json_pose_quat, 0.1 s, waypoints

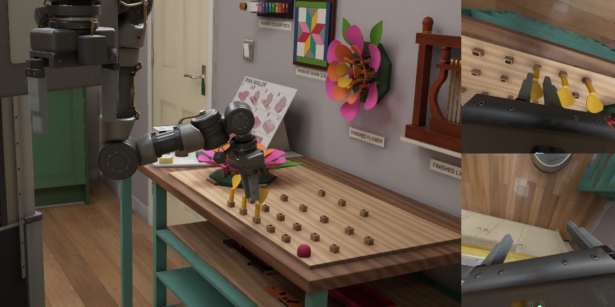R 505 -278 1261, 0 0 -100, 0 100 0, 110. L 282 495 928, 9 18 -98, -91 42 -1, 22. Base. Camera 1203 -893 1432, -57 79 -23, 81 59 2
{"right": {"position": [0.505, -0.278, 1.261], "rotation": [0.000, 0.000, -1.000, 0.000], "gripper": 0.110}, "left": {"position": [0.282, 0.495, 0.928], "rotation": [0.090, -0.534, 0.839, 0.053], "gripper": 0.022}, "base": [0.000, 0.000, 0.000]}

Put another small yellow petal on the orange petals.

{"left": {"position": [0.284, 0.496, 0.920], "rotation": [0.086, -0.516, 0.851, 0.048]}, "base": [0.001, 0.000, -0.001]}
